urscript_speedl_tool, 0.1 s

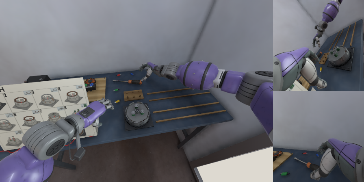R 34 414 528, -64 76 12, -8 -22 97, 70, tips 15 4 124, 24 89 125, 7 90 125, -10 40 66. L -140 412 227, 9 93 36, -50 36 -79, 70, tips 15 -4 125, 21 -89 125, 4 -89 125, -12 -90 122. Base. Camera 539, 0 74 68, 100 0 0

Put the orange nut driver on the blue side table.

speedl(in_tool([0.033, -0.044, -0.110, 0.00, -0.50, -0.46]), a=5) # right
rq_move(68) # right
set_thumb([0.000, 0.000, 0.000]) # right
set_index([0.000, 0.000, 0.000]) # right
set_middle([0.000, 0.000, 0.000]) # right
set_ring([0.000, 0.000, 0.000]) # right
speedl(in_tool([0.000, 0.000, 0.000, 0.00, 0.00, 0.00]), a=5) # left
rq_move(69) # left
set_thumb([0.000, 0.000, 0.000]) # left
set_index([0.000, 0.000, 0.000]) # left
set_middle([0.000, 0.000, 0.000]) # left
set_ring([0.000, 0.000, 0.000]) # left
set_base([0.000, 0.000, 0.00])
